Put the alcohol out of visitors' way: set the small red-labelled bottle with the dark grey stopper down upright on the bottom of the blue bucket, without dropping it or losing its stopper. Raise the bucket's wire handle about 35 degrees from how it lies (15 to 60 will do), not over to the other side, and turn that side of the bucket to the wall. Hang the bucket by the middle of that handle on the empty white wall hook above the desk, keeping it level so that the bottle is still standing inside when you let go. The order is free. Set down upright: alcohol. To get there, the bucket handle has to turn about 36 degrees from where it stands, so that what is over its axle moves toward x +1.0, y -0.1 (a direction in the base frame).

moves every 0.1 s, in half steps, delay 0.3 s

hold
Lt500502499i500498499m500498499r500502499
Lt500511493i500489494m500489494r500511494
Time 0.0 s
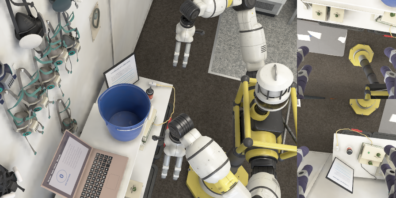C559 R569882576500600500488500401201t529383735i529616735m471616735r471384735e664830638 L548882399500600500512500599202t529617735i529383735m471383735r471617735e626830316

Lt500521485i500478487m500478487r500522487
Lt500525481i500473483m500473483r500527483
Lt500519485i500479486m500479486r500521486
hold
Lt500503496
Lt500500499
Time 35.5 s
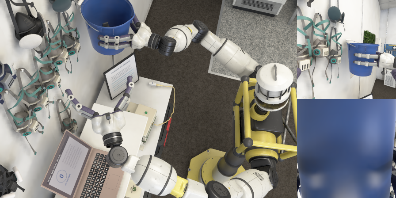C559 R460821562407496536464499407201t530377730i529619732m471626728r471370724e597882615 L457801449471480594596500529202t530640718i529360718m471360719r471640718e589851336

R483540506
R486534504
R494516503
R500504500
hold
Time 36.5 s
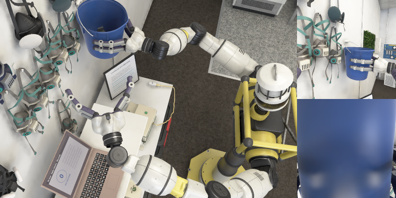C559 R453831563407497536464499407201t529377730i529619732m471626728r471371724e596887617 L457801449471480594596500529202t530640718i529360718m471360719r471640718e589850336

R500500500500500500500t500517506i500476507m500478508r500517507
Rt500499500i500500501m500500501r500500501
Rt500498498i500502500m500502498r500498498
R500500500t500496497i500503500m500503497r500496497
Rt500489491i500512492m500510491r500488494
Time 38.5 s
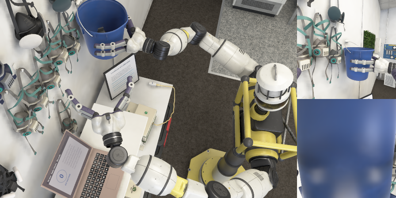C559 R458831561407496536464499407201t530353712i529648715m471648715r471352715e597887618 L457801449471480594596500529202t530640718i529360718m471360719r471640718e589850336

R606504459
R602502460
R598502461e506478497
R596502461e505474493
R594502463e503476490
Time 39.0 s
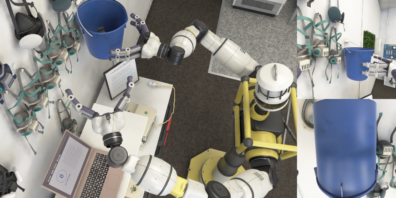C559 R480832553406496535465499406201t530353712i529648715m471648715r471352715e600885623 L457801449472480594596500529202t530640718i529360718m471360719r471640718e589851336

R579502469e500480486
R552502479
R523500489
R506500497500502498500
hold
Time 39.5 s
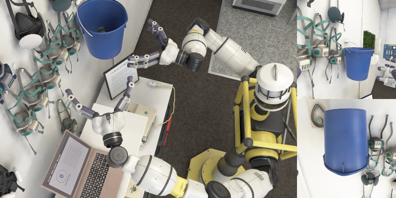C559 R503833544406496535465499406201t530353712i529648715m471648715r471352715e601881622 L457801449472480594596500529202t530640718i529360718m471360719r471640718e589851336

hold
hold
hold
hold
hold
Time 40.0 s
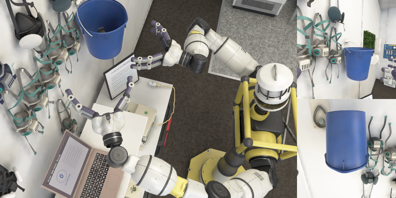C559 R505833544407497536464499407201t530353712i529648715m471648715r471352715e601880621 L457801449471480594596500529202t530640718i529360718m471360719r471640718e589851336

hold
hold
hold
hold
hold
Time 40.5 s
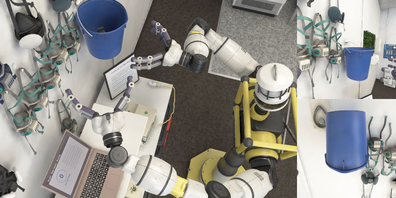C559 R505833544407497536464499407201t530353712i529648715m471648715r471352715e601880621 L457801449471480594596500529202t530640718i529360718m471360719r471640718e589851336

hold
hold
hold
hold
hold
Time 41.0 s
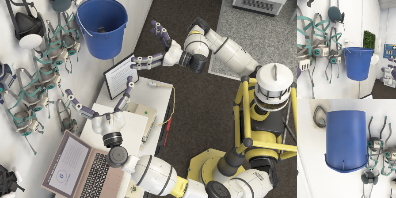C559 R505833544407497536464499407201t530353712i529648715m471648715r471352715e601880621 L457801449471480594596500529202t530640718i529360718m471360719r471640718e589851336

done
